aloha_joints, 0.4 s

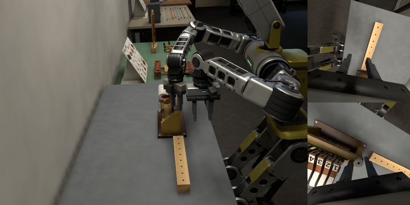R joints 110 -1 -107 79 -67 78 32, 426 66 926, 0 0 -100, -68 74 0, 33. L joints 127 74 -106 123 -71 101 -37, 331 300 1000, 0 1 -100, 100 6 0, 42. Torso joints 339. Base. Camera 404 1253 1522, 9 -90 -43, -100 -7 -6
[2.210, 1.287, -1.845, 2.153, -1.241, 1.763, -0.638, 0.38, 1.918, -0.009, -1.871, 1.385, -1.164, 1.360, 0.556, 0.30, 0.339, 0.000, 0.000, 0.000]

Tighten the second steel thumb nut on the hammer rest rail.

[2.209, 1.287, -1.845, 2.153, -1.242, 1.762, -0.638, 0.38, 1.859, 0.008, -1.796, 1.390, -1.246, 1.417, -0.327, 0.30, 0.339, 0.000, 0.000, 0.000]
